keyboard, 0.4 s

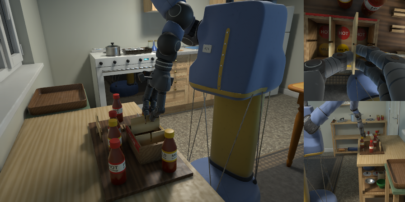R -9 314 696, -24 97 -1, -37 -8 93, 0, tips 0 -12 176, 15 9 178, -15 9 178. Base. Camera 443, -1 35 94, 100 3 0

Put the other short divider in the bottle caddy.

> f28
